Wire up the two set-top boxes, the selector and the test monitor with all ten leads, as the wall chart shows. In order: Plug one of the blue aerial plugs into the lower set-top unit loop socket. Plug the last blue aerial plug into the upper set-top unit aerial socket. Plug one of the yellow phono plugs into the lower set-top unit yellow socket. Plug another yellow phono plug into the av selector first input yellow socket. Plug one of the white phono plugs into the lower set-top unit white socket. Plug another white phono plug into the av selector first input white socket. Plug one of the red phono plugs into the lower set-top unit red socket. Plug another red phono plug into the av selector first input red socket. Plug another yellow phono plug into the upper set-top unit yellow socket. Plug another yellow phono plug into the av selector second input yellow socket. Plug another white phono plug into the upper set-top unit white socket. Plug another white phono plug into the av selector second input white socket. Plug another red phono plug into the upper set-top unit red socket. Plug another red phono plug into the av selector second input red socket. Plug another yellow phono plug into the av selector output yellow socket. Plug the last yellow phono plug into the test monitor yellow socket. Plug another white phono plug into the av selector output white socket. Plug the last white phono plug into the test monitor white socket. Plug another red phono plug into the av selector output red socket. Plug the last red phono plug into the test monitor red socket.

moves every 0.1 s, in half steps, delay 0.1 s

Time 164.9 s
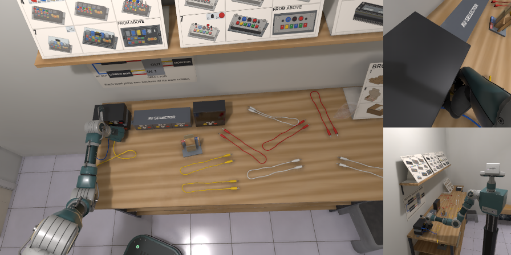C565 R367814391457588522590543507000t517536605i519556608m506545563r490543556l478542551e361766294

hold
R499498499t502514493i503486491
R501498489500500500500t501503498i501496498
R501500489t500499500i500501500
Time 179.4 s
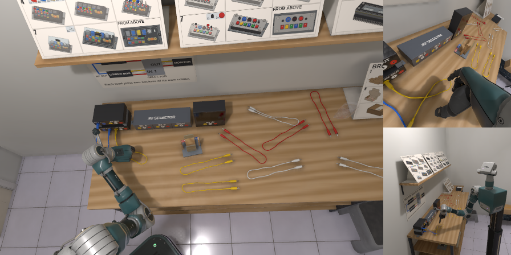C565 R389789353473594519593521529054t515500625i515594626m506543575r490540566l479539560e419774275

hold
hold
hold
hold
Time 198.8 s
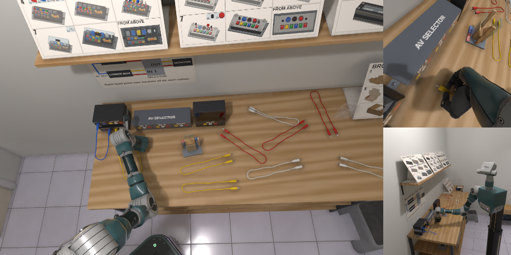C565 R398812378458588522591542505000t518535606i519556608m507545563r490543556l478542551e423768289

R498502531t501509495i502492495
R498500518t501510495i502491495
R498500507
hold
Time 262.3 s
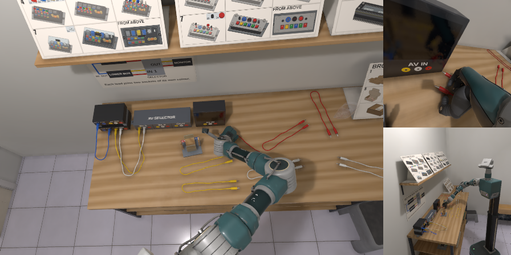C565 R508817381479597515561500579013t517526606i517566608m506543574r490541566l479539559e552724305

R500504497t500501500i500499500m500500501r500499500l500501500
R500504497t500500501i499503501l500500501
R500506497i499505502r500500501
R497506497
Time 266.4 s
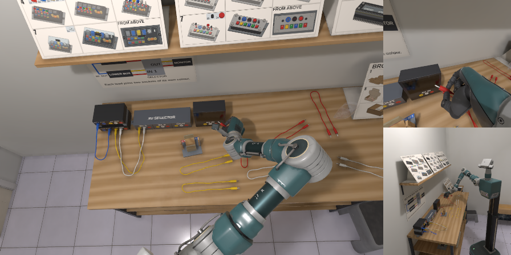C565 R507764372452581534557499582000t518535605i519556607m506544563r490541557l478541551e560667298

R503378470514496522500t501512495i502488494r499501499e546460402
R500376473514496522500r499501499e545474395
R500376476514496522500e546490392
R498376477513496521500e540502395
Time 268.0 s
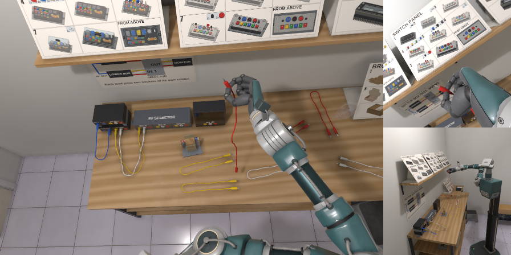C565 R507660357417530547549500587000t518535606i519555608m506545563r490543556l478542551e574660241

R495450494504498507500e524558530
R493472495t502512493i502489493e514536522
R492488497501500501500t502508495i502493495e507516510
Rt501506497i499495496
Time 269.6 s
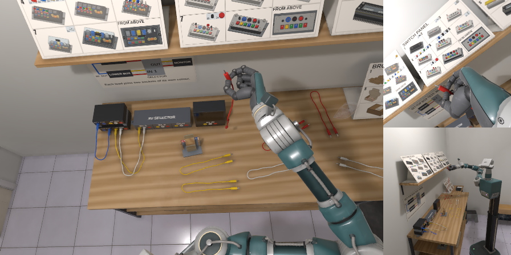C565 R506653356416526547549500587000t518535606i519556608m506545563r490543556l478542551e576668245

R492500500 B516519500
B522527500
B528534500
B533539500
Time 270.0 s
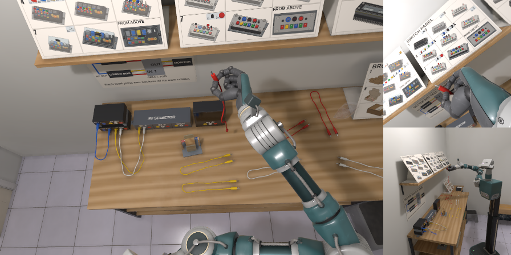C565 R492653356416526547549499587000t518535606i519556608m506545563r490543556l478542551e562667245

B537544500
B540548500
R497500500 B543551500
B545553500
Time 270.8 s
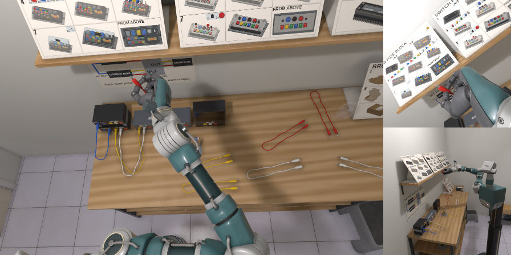C565 R435653355416526547549499587000t518535606i519556608m506545563r490543556l478542551e506668244

B540547500
B536543500
B532539500
B528533500
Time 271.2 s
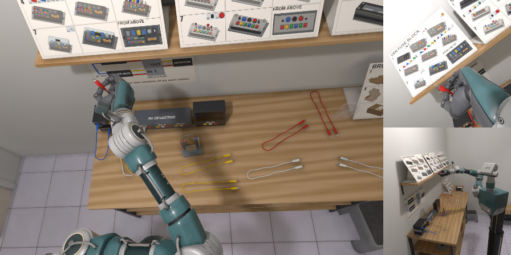C565 R411653355416526547549499587000t518535606i519556608m506545563r490543556l478542551e482668244

B523527500
B516520500
B510512500
hold
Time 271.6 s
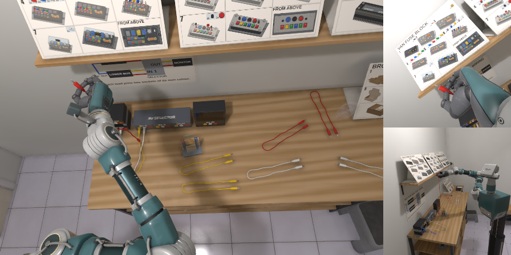C565 R399654355416526547549499587000t518535606i519556608m506545563r490543556l478542551e470668244

hold
hold
hold
hold
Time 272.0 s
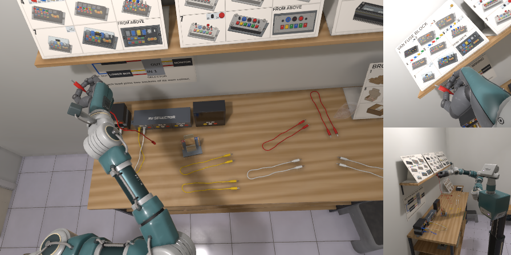C565 R400654355416526547549500587000t518535606i519556608m506545563r490543556l478542551e470668244

hold
hold
hold
hold
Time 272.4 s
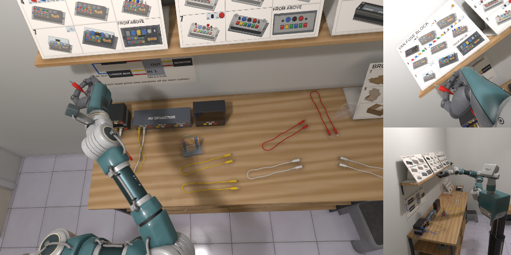C565 R399653355416526547549499587000t518535606i519556608m506545563r490543556l478542551e470668244

hold
hold
hold
R496504498
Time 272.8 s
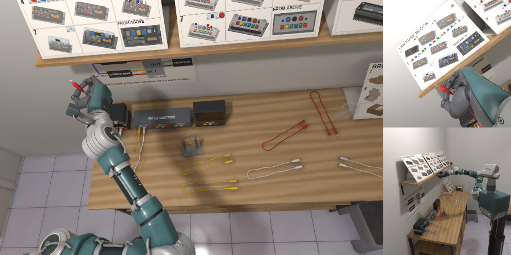C565 R399653355416526547549499587000t518535606i519556608m506545563r490543556l478542551e470668244

R496516498e500520503
R497532500e501538504
R497546500e503548503
R497552500e503546500
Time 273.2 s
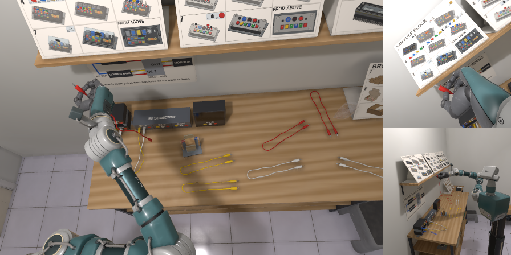C565 R400660355416526547549499587000t518535606i519556608m506545563r490543556l478542551e470674244

R496548498e500542500
R496542498e501542501
R496536498e500540503
R496538498e501542504
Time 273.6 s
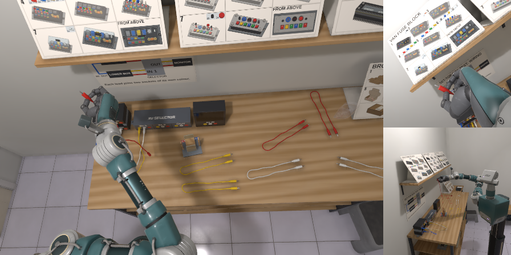C565 R400669355416526547549500587000t518535606i519556608m506545563r490543556l478542551e470682243

R496534498e501540504
R494534500e501538504
R496534501e500538503
R497526500e500540506
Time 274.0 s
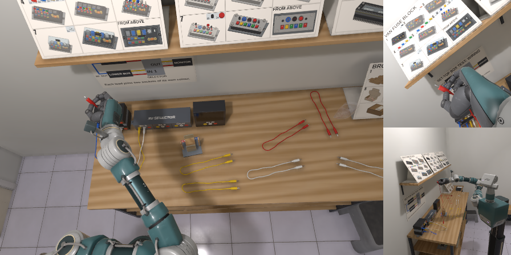C565 R399677355416526547549499587000t518535606i519556608m506545563r490543556l478542551e470690243

hold
hold
hold
hold
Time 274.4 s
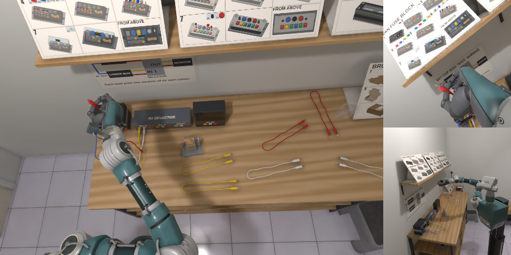C565 R399678355416526547549499587000t518535606i519556608m506545563r490543556l478542551e470692244

hold
hold
R511502482e509532492
R528506462e517566480
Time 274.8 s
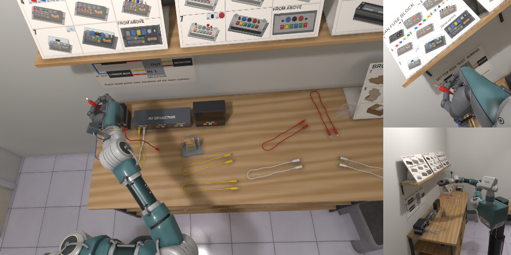C565 R400678354416526547549500587000t518535606i519556608m506545563r490543556l478542551e470695243

R550508439e520604471
R565510423t502506497i501494497e516630470
R570512416497498500500t502508496i501493496e507638475
R568512414497498500500t502509496i501491496e496634490
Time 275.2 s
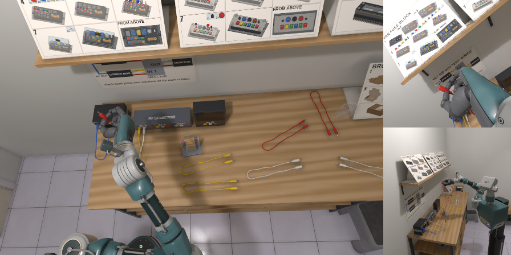C565 R414680339416525548549499587000t519535606i519556608m506545563r490543556l478542551e473719236

R567514419t501510495i501490495e487624504
R561518427497500497500t502511494i502489494e484610512
R526530460490506492500t501513494i502489493e489562512
R486542499485514489500e498508504
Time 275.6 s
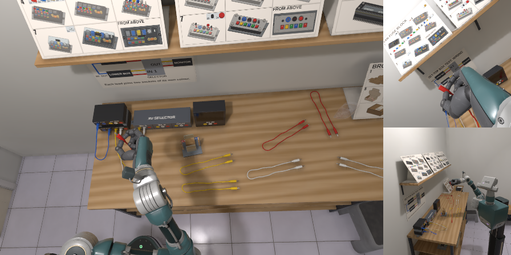C565 R426684325418528549551501586000t519535606i521555608m506545563r490543556l478542551e471741237

R450542537484516488500i500488492e508464509
R433536557485516489500t502511494i498490493e514444525
R428532567485514489500t503507496i498493495m500501499e516434548
R427532568486514491500t503506497i499494496
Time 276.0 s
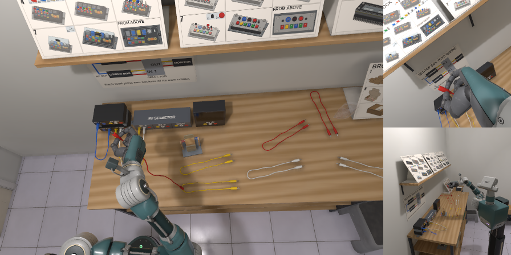C565 R415693336426540554561506579000t518535606i520556608m506545563r490543556l478542551e473730242

R426532567485514492500t502505497i500495497
R424532568485514492500
R423536569485516492500t500506497
R424544568485516492500e474456620
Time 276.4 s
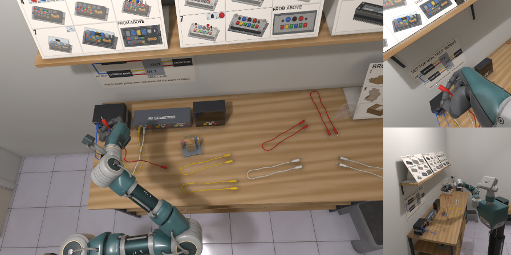C565 R400701350434550556569511572001t520535606i519556608m506546562r490543556l478542551e473715262

R433562557482518492500i501494497e467474613
R445582544478520490500i501495497
R462598526475520490500
R475610511475520493500
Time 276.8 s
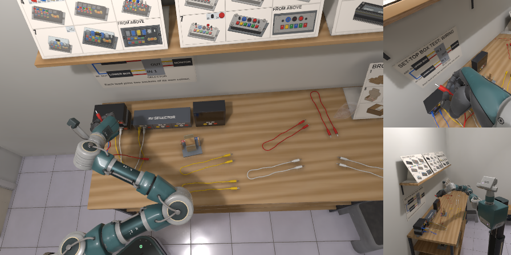C565 R389718360444562555578517560001t519535606i519556608m506546562r490543556l478542551e466711283

R483616505473520494500
R484618503473520494500
R484620503472520496500t501507497i501493497m500499501
R483622505470520497500t501508496i501492496
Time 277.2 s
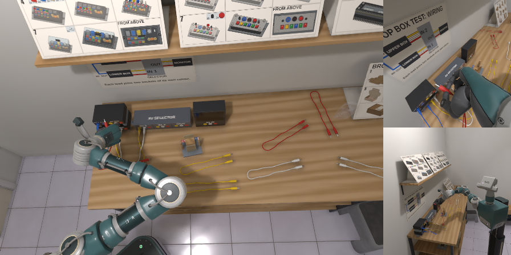C565 R386744362454574549587524544001t519535606i519556608m506545562r490543556l478542551e460712293

R484622506472520498500t501510496i501491495
R486620505473518500500t501511495i501490494
R487616504474518501500t501512494i502489493
R487612504474516504500
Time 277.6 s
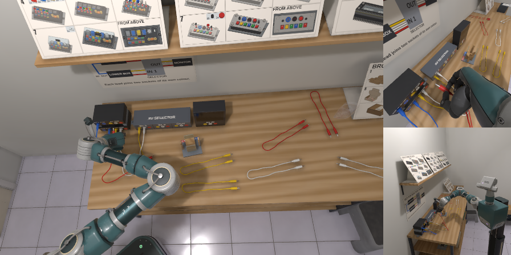C565 R383770363460583539591532525000t519535606i519556608m506545563r490543556l478542551e453717303

R488608505477514504500
R490604507477514504500i500488492
R492598510480512505500
R495590510483510505500
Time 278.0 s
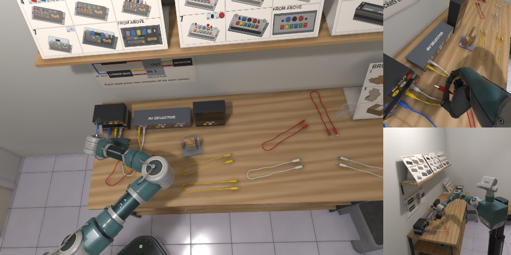C565 R381793365461587528592538510000t519535606i521555608m506545563r490543556l478542551e446724310

R498576510486508505500
R500562508490506504500
R500544506494506503500
R500528503497504503500
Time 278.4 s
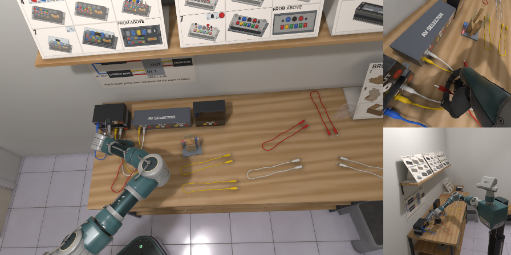C565 R381808367459589523591541502000t519535606i521555608m506545563r490543556l478542551e442729313

R500512500t501508496i499491495
Rt501505497i498494496m500501499
R499498499500500500500
Ri501495497
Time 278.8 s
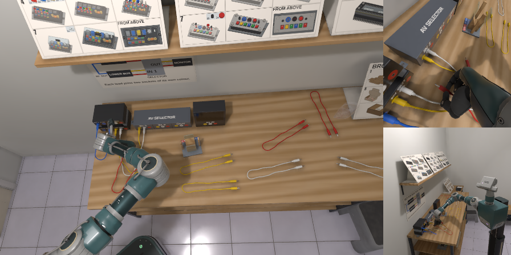C565 R381809368459588522591542501001t519535606i519555608m506545562r490543556l478542551e441730313

hold
hold
hold
R502496496
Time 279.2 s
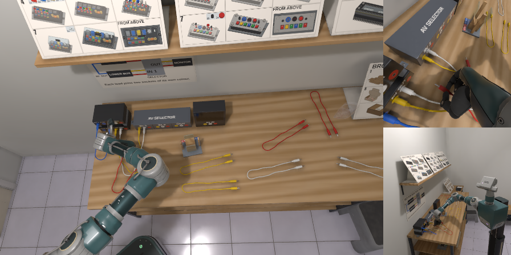C565 R381809368459588522591542501001t519535606i519556608m506546562r490543556l478542551e441730313

R503496495
hold
hold
hold
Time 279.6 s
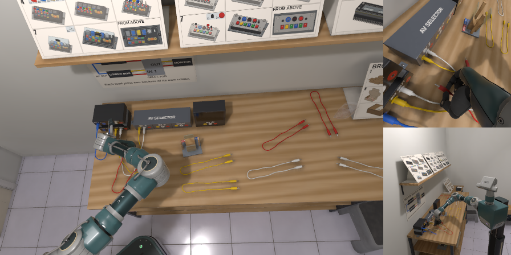C565 R381809367459588522591542501001t519535606i519556608m506546562r490543556l478542551e442729313

hold
R492504510500498500500e491498508
R487510525497494500500e478510514
R481514539497492500500e471518518
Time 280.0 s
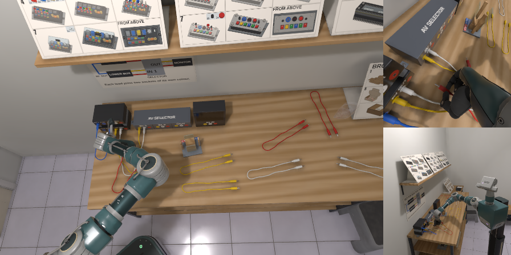C565 R380810370458588521591542502001t519535606i519556608m506546562r490543556l478542551e440730315

R484520542497492500500
R485512543t500505498
R492506536500498500500t500506498m500500501
R497502527t500505498
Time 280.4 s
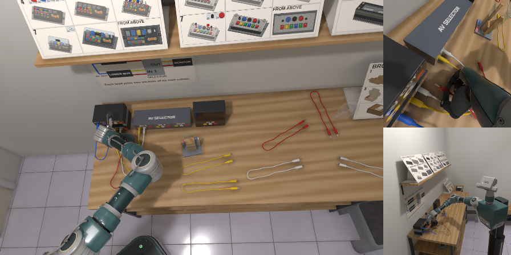C565 R377814379458589518591542505001t519535606i519556608m506546562r490543556l478542551e433734318

R498500518
hold
R500498500
R500498497
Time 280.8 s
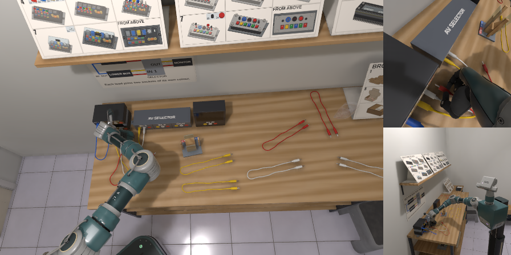C565 R377814382458589518591542505001t519535606i519556608m506546563r490543556l478542551e432735319

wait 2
R500498503503498500500
R501498507503496500500
R500498508
R500496508
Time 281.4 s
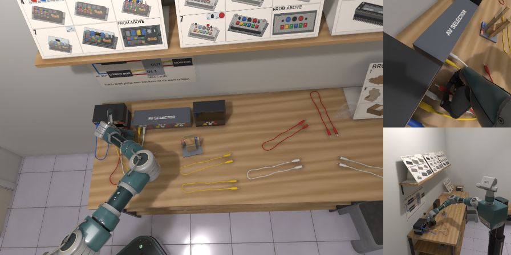C565 R377814384457588518590542507001t519535606i519556608m506546563r490543556l478542551e431735319

R500496508
R500498508
R498498507
R500496508
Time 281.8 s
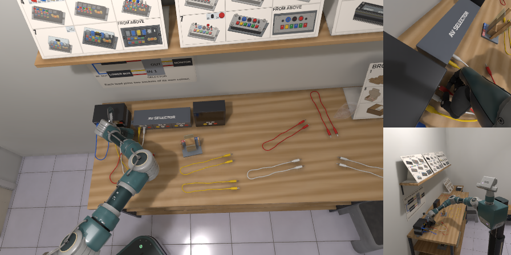C565 R377814385457589518590542507001t518535606i519556608m506546563r490543556l478542551e430735320

Rt501507497i501493496
Rt501508496
Rt501509496i502491495
Rt502510495i502490494
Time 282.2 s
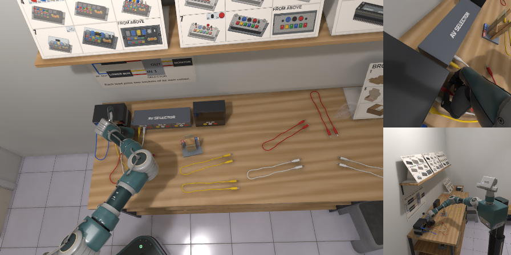C565 R377814386457589518590542507001t518535606i519556608m506546563r490543556l478542551e430735320

R500498497t502512494i503489493
R501498489i503488493
R501498477
R502496463t501508496i502491495
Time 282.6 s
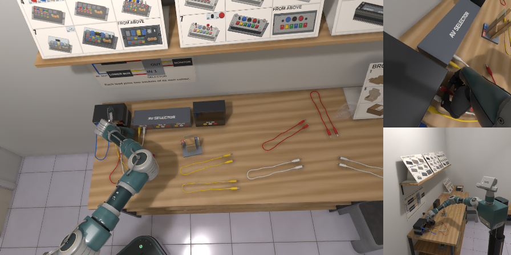C565 R377814385457588518590542507001t518535606i518556608m506546563r490543556l478542551e431735319

R503494452500502500500t500505498i501494497
R503490446500506500500
R503488449501508499500
R502488460503506500500i501494496
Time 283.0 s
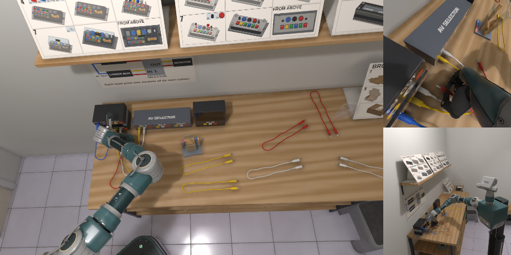C565 R377812375458588521591542504001t518535607i518556608m506546563r490543556l478542551e436732316

R502492472500504500500
R502496485
hold
hold
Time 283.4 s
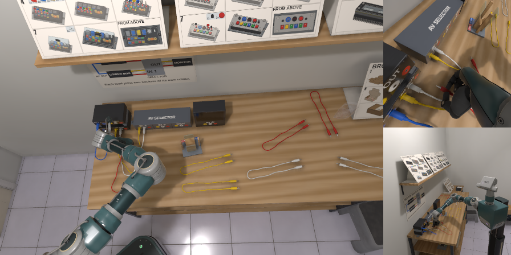C565 R378811371459588521591542503001t518535607i519556608m506546563r490543556l478542551e438731316

hold
R499504514503498500500
R497508532504496502500
R496510544503496500500
R498508545503496500500
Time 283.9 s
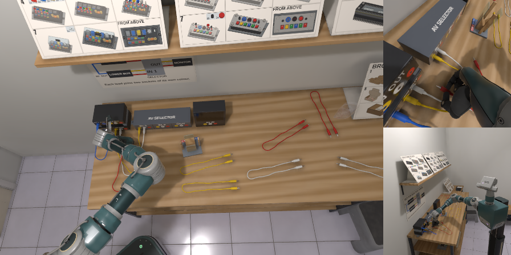C565 R377813376458588522590542505001t518535607i519556608m506546563r490543556l478542551e435733317

R497504535
R499500523
R500498508i501495497
R501498501
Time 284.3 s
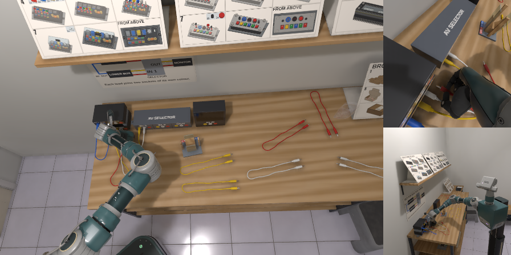C565 R377814383457588522590542506001t518535607i519556608m506546563r490543556l478542551e432735318

hold
hold
R499496501
R500496506
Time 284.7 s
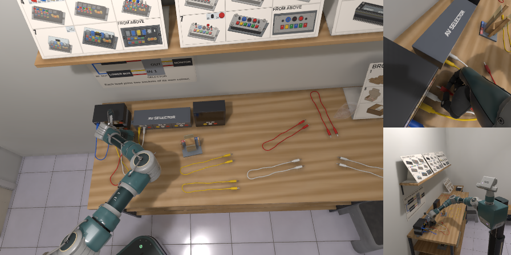C565 R377814384457588522590542506001t518535607i518556608m506546563r490543556l478542551e432735318

R498496510
R498496510
R500498508
R500498506
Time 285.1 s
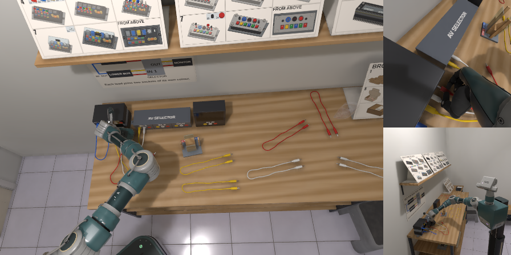C565 R377814386457588522590542506001t518535606i518556608m506546563r490543556l478542551e431736319

R501498507
R501496510i501493496
Rt502507497i502492495
Rt502508496i502491494
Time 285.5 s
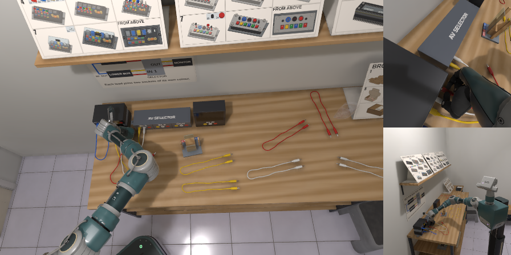C565 R377813388457588522590542506001t517535606i518556608m506546563r490543556l478542551e430736319

Rt502509496i502490494
R500498500t502510495i502489493
R499498499t503512494i503488493
R501498489i503488492
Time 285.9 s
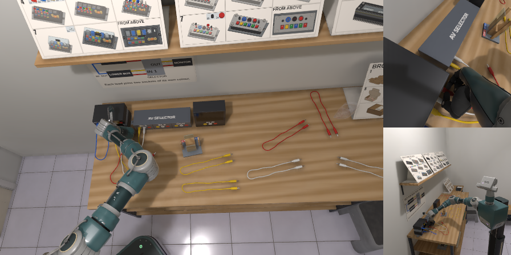C565 R377813388457588522590542507001t517535606i518556608m506546563r490543556l478542551e430736320

R503498476
R504498459t501510495i502489494
R501494448500502500500t501506497i502493496m500500499
R502490445497504500500t501505497i501494496
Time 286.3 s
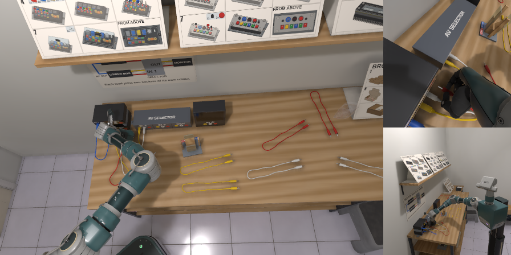C565 R377813381457588523590542506001t518535606i519556608m506546563r490543556l478542551e434734318

R503488446
R502490458497502500500t501506497i501493496
R502494469497502500500i501494497m500500501
R501496483
